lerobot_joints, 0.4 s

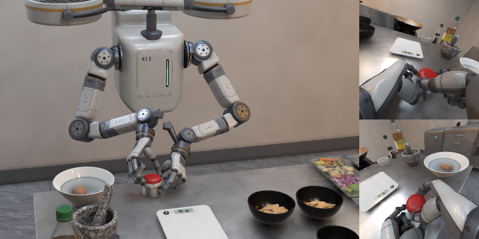R joints 18 23 -50 121 -21 -97 127, 454 -93 906, 60 33 -73, 42 -90 -6, 53, tips 16 12 124, 24 80 125, 7 81 125, -10 43 56, -22 42 51. L joints 31 28 -70 102 -11 -41 122, 457 -73 871, 22 -78 -59, -97 -24 -4, 34, tips 15 -13 125, 14 -79 125, 6 -45 63, -10 -42 56, -22 -42 51. Torso joints 601. Camera 2153 -455 1815, -89 24 -38, 25 97 2
{"right_j1.pos": 18.0, "right_j2.pos": 22.9, "right_j3.pos": -49.9, "right_j4.pos": 120.7, "right_j5.pos": -20.7, "right_j6.pos": -97.0, "right_j7.pos": 127.3, "right_grip.pos": 56, "right_thumb_x.pos": 16.1, "right_thumb_y.pos": 12.0, "right_thumb_z.pos": 124.3, "right_index_x.pos": 23.9, "right_index_y.pos": 80.0, "right_index_z.pos": 125.1, "right_middle_x.pos": 6.5, "right_middle_y.pos": 80.7, "right_middle_z.pos": 125.0, "right_ring_x.pos": -10.1, "right_ring_y.pos": 43.2, "right_ring_z.pos": 55.7, "right_little_x.pos": -21.8, "right_little_y.pos": 41.6, "right_little_z.pos": 51.0, "left_j1.pos": 31.2, "left_j2.pos": 27.7, "left_j3.pos": -69.9, "left_j4.pos": 102.4, "left_j5.pos": -10.7, "left_j6.pos": -40.6, "left_j7.pos": 122.0, "left_grip.pos": 35, "left_thumb_x.pos": 14.9, "left_thumb_y.pos": -13.1, "left_thumb_z.pos": 124.5, "left_index_x.pos": 13.9, "left_index_y.pos": -79.1, "left_index_z.pos": 125.1, "left_middle_x.pos": 6.1, "left_middle_y.pos": -44.8, "left_middle_z.pos": 62.5, "left_ring_x.pos": -10.4, "left_ring_y.pos": -42.2, "left_ring_z.pos": 56.0, "left_little_x.pos": -22.0, "left_little_y.pos": -41.8, "left_little_z.pos": 50.5, "t1.pos": 600.9}

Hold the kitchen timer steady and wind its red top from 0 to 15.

{"right_j1.pos": 16.8, "right_j2.pos": 28.6, "right_j3.pos": -48.8, "right_j4.pos": 123.6, "right_j5.pos": -14.9, "right_j6.pos": -89.2, "right_j7.pos": 123.6, "right_grip.pos": 40, "right_thumb_x.pos": 17.4, "right_thumb_y.pos": 44.8, "right_thumb_z.pos": 116.9, "right_index_x.pos": 21.9, "right_index_y.pos": 63.4, "right_index_z.pos": 122.3, "right_middle_x.pos": 6.2, "right_middle_y.pos": 65.0, "right_middle_z.pos": 121.0, "right_ring_x.pos": -10.4, "right_ring_y.pos": 42.6, "right_ring_z.pos": 55.9, "right_little_x.pos": -21.2, "right_little_y.pos": 41.1, "right_little_z.pos": 51.4, "left_j1.pos": 30.7, "left_j2.pos": 28.3, "left_j3.pos": -69.7, "left_j4.pos": 103.3, "left_j5.pos": -10.9, "left_j6.pos": -40.9, "left_j7.pos": 122.0, "left_grip.pos": 19, "left_thumb_x.pos": 15.9, "left_thumb_y.pos": -45.0, "left_thumb_z.pos": 116.6, "left_index_x.pos": 18.4, "left_index_y.pos": -47.5, "left_index_z.pos": 117.0, "left_middle_x.pos": 6.1, "left_middle_y.pos": -44.8, "left_middle_z.pos": 62.4, "left_ring_x.pos": -10.4, "left_ring_y.pos": -43.2, "left_ring_z.pos": 56.0, "left_little_x.pos": -21.5, "left_little_y.pos": -41.4, "left_little_z.pos": 50.7, "t1.pos": 600.7}
